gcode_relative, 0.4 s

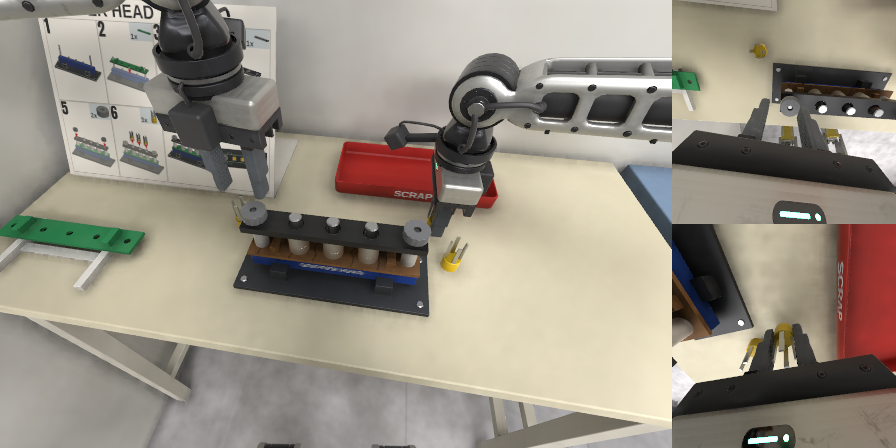R 439 -153 888, 0 0 -100, 99 -15 0, 25. L 393 118 1006, 1 -1 -100, -29 -96 0, 40. Base. Head 1 49. Camera 118 1 1250, 65 1 -76, 1 -100 0

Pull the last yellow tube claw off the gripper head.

T1 G91 G1 X0.1 Y-0.8 Z-0.6 A0.0 B0.0 C0.0 S15.0
T2 G91 G1 X-10.3 Y-7.1 Z3.8 A0.4 B0.3 C-17.2 S40.0
